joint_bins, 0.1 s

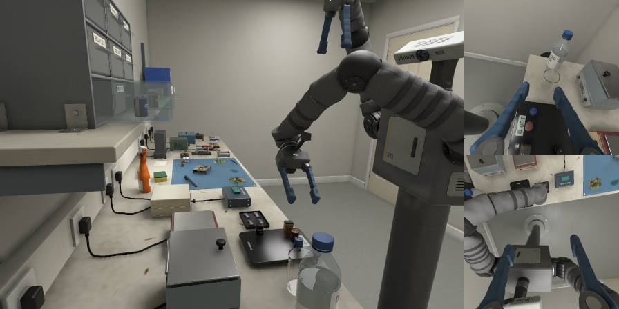R joints 163 17 -113 71 -92 157 157, 327 -94 628, 0 0 -100, 18 -98 0, 124. L joints 121 -8 -132 91 -108 130 126, 451 122 191, -7 81 -59, 99 13 6, 56. Camera 677 821 485, -3 -97 -24, -100 2 2

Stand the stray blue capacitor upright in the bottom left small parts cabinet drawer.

128 128 128 128 128 128 128 255 117 126 128 124 119 131 128 114
